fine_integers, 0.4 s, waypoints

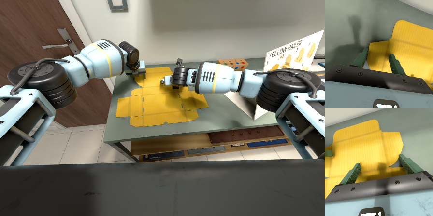R 685 -67 17, 69 10 -72, 12 -99 -2, 109. L 728 133 20, 35 -2 -93, 11 -99 7, 60. Base. Head -1 55. Camera 178 -2 469, 57 -1 -82, -2 -100 0
68493,-6711,1677,-28492,-1627,-11458,10899,72794,13258,1996,30406,1826,5553,5983,0,0,0,-217,9677

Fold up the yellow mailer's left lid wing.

68421,-6730,-202,-28669,-1610,-10973,11000,73152,11722,3869,29809,1563,5486,5963,-2,10,3,-220,9659
